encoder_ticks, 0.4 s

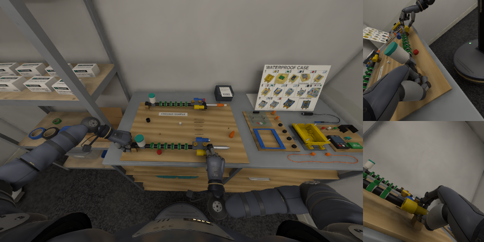R joints 30 40 -104 118 -70 -99 109, 395 -121 67, 83 0 -56, 56 -7 82, 14, tips 14 32 124, 25 60 125, 8 62 125, -10 43 56, -21 42 51. L joints 25 61 -41 93 100 -69 -79, 433 306 16, 0 -1 -100, -1 100 -1, 0, tips 35 -65 102, 20 -42 63, 5 -39 61, -10 -37 59, -22 -37 55. Torso joints 783. Base. Head 2 50. Camera 128 1 630, 64 2 -77, 3 -100 0
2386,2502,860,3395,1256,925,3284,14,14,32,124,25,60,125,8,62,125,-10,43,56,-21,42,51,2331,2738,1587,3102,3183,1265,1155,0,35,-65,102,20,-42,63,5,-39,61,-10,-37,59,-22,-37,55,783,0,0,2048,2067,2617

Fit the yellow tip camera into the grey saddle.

2383,2484,861,3396,1253,926,3269,0,23,82,93,19,34,112,5,38,111,-10,43,56,-21,42,51,2335,2732,1581,3114,3171,1268,1171,0,35,-66,102,21,-42,64,6,-40,64,-10,-37,59,-21,-38,55,783,0,0,2048,2068,2617
